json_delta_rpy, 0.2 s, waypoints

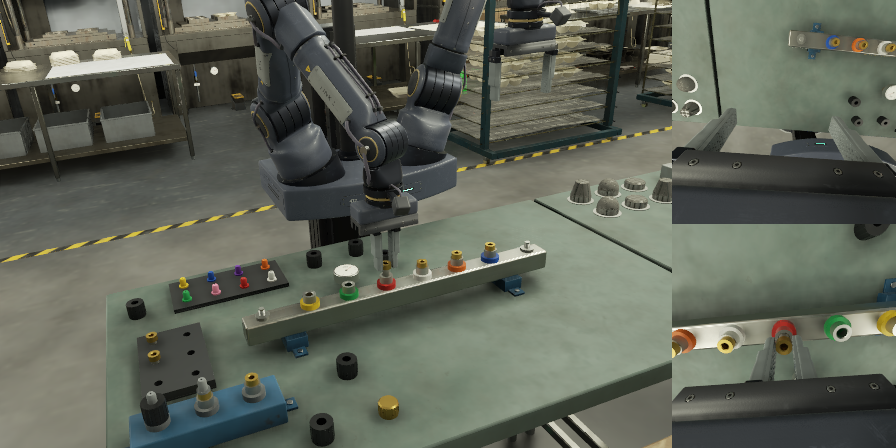R 497 -144 937, 0 0 -100, -1 -100 0, 19. L 395 207 1185, 0 0 -100, 0 -100 0, 110. Base. Camera 1341 -522 1437, -86 29 -41, 35 93 -7

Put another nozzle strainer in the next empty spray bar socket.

{"right": {"position": {"x": -0.2, "y": -0.6, "z": -10.7}, "grip": 0.10}, "left": {"position": {"x": 0.1, "y": -0.1, "z": 0.0}}}
